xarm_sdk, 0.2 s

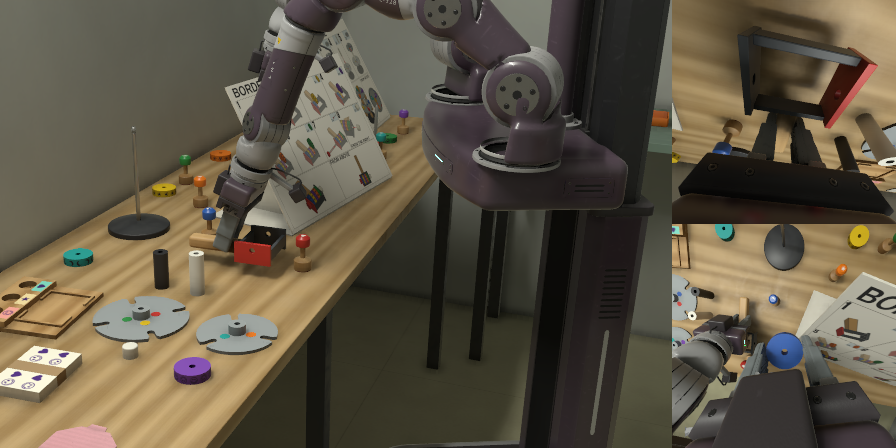R 436 -130 229, 28 -2 -96, -7 -100 0, 49. L 499 -11 44, 31 -12 -94, 36 93 0, 23. Base. Camera 461 1453 643, -10 -93 -36, -100 9 2
right.set_servo_cartesian([436.4, -129.8, 229.1, -179.9, -16.5, -4.0])
right.set_gripper_position(447)
left.set_servo_cartesian([498.9, -10.7, 44.0, 179.9, 19.6, 158.8])
left.set_gripper_position(211)
base.move(0.0, 0.0, 0.0)

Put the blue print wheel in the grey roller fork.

right.set_gripper_position(407)
left.set_servo_cartesian([499.1, -10.7, 40.3, 179.9, 19.6, 158.8])
left.set_gripper_position(3)
base.move(0.1, -0.1, 0.0)
